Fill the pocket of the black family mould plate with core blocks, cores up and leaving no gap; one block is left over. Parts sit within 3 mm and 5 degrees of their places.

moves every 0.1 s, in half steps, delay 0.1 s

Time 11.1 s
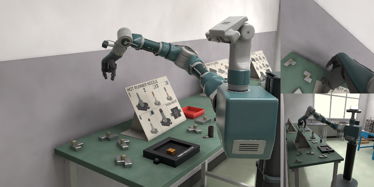C514 R461570619500600500429500570019t515523624i516571625m506543575r490540566l478539560e557547623

hold
R503496495
R504496493
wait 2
R504498498
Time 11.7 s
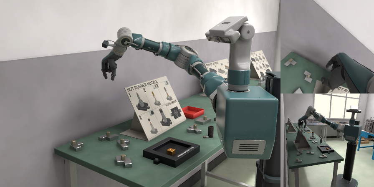C514 R462570619500600500429500570019t515523624i516571625m506543575r490540566l478539560e557547623

hold
R504502498
R501516498
R499538502
R497562505e507520511
R494582506
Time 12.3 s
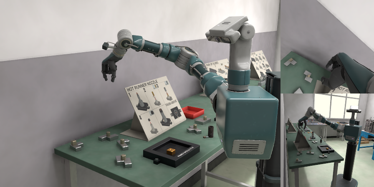C514 R462572619500600500429500570019t515523624i516571625m506543575r490540566l478539560e557549624

R485596502
R473604498500498500500
R460602489
R454598483
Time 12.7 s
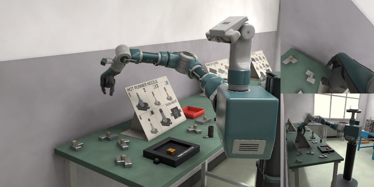C514 R459589620500600500429500570019t515523624i516571625m506543575r490540566l478539560e556554626

R459598486
R474602496e475524494
R502602513
R522594525
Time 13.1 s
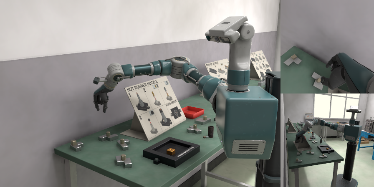C514 R450613618501600500428501569019t515523624i516571625m506543575r490540566l478539560e549559624

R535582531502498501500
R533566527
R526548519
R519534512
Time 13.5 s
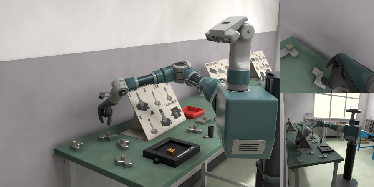C514 R455631624500600500427500569019t515523624i516571625m506543575r490540566l478539560e553566627

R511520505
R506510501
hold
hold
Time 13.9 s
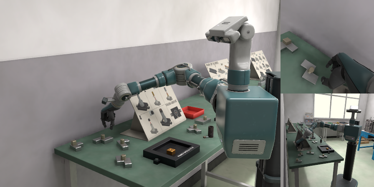C514 R457636626500600500427500569019t515523624i516571625m506543575r490540566l478539560e555568628

R496502491
R490506482
R487508475
R489512477
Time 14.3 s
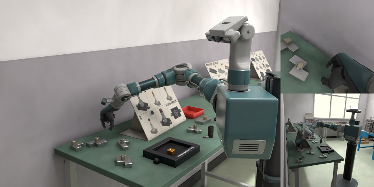C514 R456637625500600500427500569019t515523624i516571625m506543575r490540566l478539560e554568628

R491518480499500502500
R494524487
R498524492
R499522494
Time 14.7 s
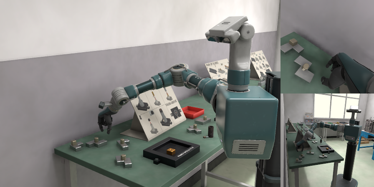C514 R454641621500600500427500569019t515523624i516571625m506543575r490540566l478539560e550569626

R500514496
R502508497
hold
hold
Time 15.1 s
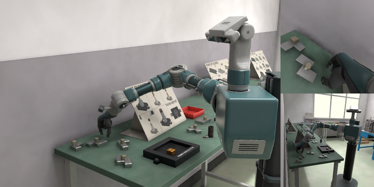C514 R453644620499600500427500569019t515523624i516571625m506543575r490540566l478539560e549570626

hold
R503486499
R503474499
R502456497500498500500e503482499
R503452492501496498500
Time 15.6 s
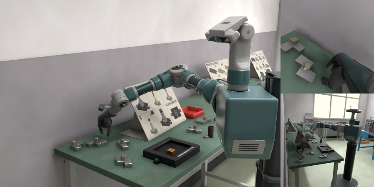C514 R453642621499600500427500569019t515523624i516571625m506543575r490540566l478539560e550570626

R503466483501494498500
R504490479
R503504483500496500500
hold
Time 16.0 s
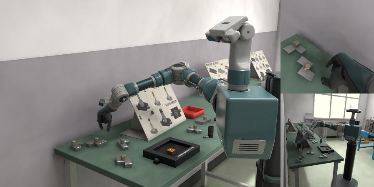C514 R454636618500600500425500567019t515523624i516571625m506543575r490540566l478539560e551567626

R503502499
R503500499
hold
hold
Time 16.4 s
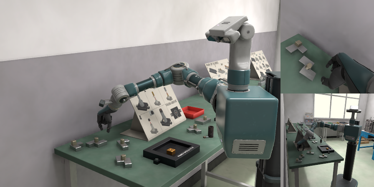C514 R454637618500600500425500566019t515523624i516571625m506543575r490540566l478539560e551567626

R495492490500502500500
R485488479
R470490460500504500500
R461496450500506500500
R464498452
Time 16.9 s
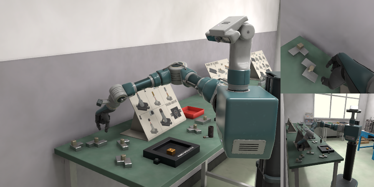C514 R452636615500600500425500566019t515523624i516571625m506543575r490540566l478539560e547566624

R473498464501504503500
R487502480
R496504491
hold
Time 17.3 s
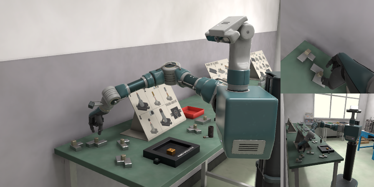C514 R444636606500600500428500569019t515523624i516571625m506543575r490540566l478539560e539565619

hold
hold
R502508497
R502518497501500498500
R502526497
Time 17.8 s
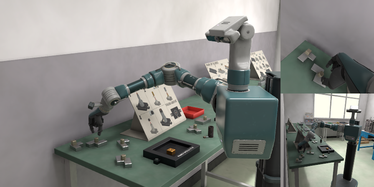C514 R444637606499600500428500569019t515523624i516571625m506543575r490540566l478539560e539566619

R502528497t500502500i500499500
R502526497t500504500i500497500
R502520497
R502512497t499504500i499497500
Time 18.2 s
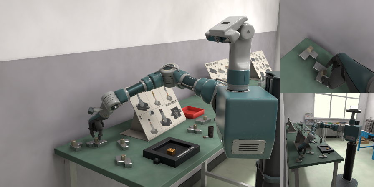C514 R444643606500600500428500569017t515524624i516570625m506543574r490540566l478539560e537568618

R503508499i499497500
Rt500503500i500497500
Rt500503500i500496500
Rt500503500i500496500
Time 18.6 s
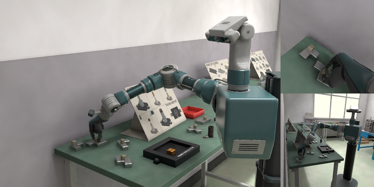C514 R444645606500600500428500569012t515528624i515567625m506543574r490540566l478539560e537569618

Rt500501500
Rt500498500i500496500
Ri500496500
Ri500496500
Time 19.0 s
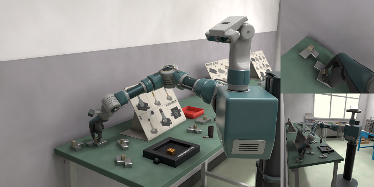C514 R444645606500600500428500569009t515528624i515562625m506543574r490540566l478539560e537569618

R502498497t501505499i501496499r500500499
Rt502518495i503484494m500500497r500500497l501500498
Rt503529489i505473487
Rt504531487i506470485m500500497r500500497l501500497
R502492497t504531487i506470485m500500497r500500497l501500497
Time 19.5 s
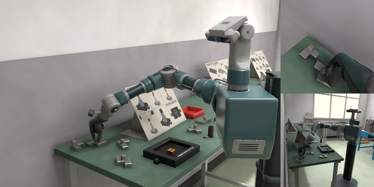C514 R444645606500600500428500569006t515531624i516560625m506543572r490540564l479539559e537569618

R502484497m500500497r500500497
R502466497i506470485m500500497r500500497l500500498
R501446498m500500497r500500497l500500498e504480500
R502424497e509470501
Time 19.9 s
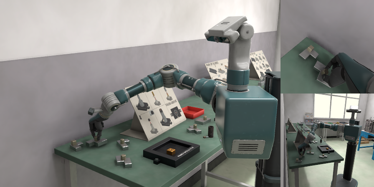C514 R444642606500600500428500569005t515531624i516559625m506544569r490540561l479540555e537568618

R506406494m500500497r500501497l500501498e515464502
R519406484e522468506
R534422472m500500497l500501498e527472510
R539456468
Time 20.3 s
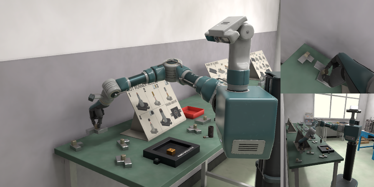C514 R447625604500600500428500569005t515531624i516559625m506544566r490541558l479541553e541561619

R535480470m500501498r499501499l500501498
R520496482
R508496491
Rm500501499r500502499
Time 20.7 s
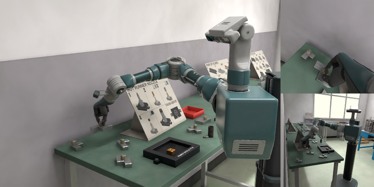C514 R452622600500600500428500569006t515531624i516559625m506545563r490542557l478542551e544559621

hold
B499501500
B494503500
B483506499
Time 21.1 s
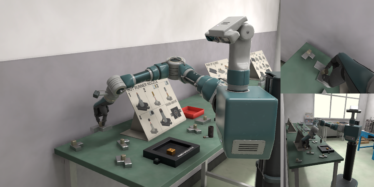C514 R452622600500600500428500569006t515531624i516559625m506545563r490543556l478542551e544559621

B469511499
B457516499
B447520499
B441522499
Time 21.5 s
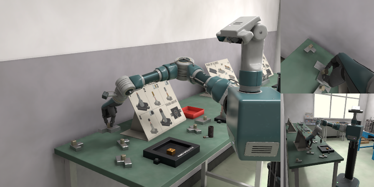C514 R465622594500600500428500569006t515531624i516559625m506545563r490543556l478542551e555559616

B438523499
R500498500 B437523498
B439522498
B444520499
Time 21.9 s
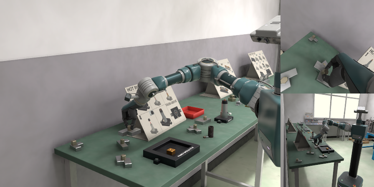C514 R490622583500600500428500570006t515531624i516559625m506545563r490543556l478542551e579559605

B452518499
B462514499
B474510499
B487505500
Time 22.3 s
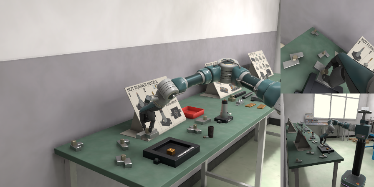C514 R509622575500600500428500570006t515531624i516559625m506545563r490543556l478542551e599559596

hold
hold
hold
hold
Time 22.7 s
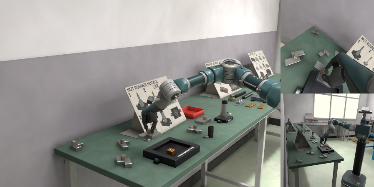C514 R510622574501600500428500570006t515531624i516559625m506545563r490543556l478542551e602559594

hold
hold
hold
hold
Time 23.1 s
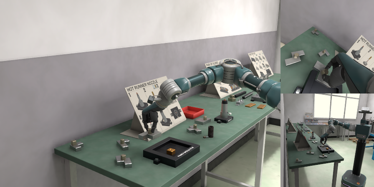C514 R511622574500600500428500570006t515531624i516559625m506545563r490543556l478542551e603559594

R508494498
R517494499
R531494503500498500500
R545494507
